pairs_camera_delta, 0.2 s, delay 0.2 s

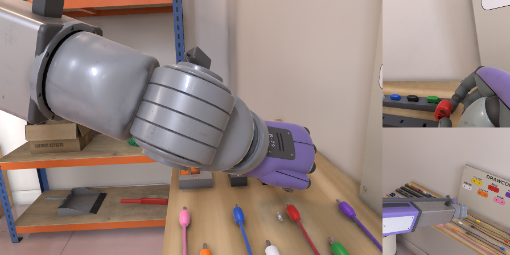R 108 45 425, 2 36 93, 100 -5 0, 0, tips 18 37 103, 19 59 104, 7 33 77, -8 30 70, -17 31 62. Base. Camera 212, -5 -96 -28

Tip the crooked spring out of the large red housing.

position x=+1 y=+2 z=-3 rotation rx=-18.2 ry=+0.8 rz=+0.2 grip=+1 thumb thumb_x=+1 thumb_y=+2 thumb_z=-1 index index_x=+1 index_y=-4 index_z=-2 middle middle_x=+0 middle_y=+0 middle_z=+0 ring ring_x=+0 ring_y=+0 ring_z=-1 little little_x=+1 little_y=+0 little_z=+1 | base forward=+0 left=+0 turn_left=+0.0
